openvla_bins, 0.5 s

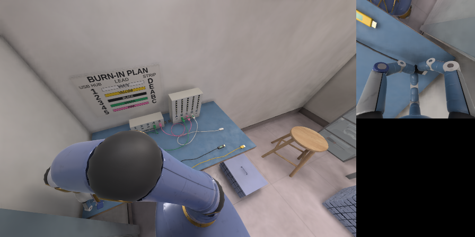R -338 334 524, -2 70 72, -93 26 -28, 11, tips 0 -10 130, 14 5 133, -14 5 133. Base. Camera 1419, 0 -69 -73

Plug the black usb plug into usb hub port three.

135 114 119 128 130 131 0 128 128 128 128 128 128 128 128 128 128 128 128
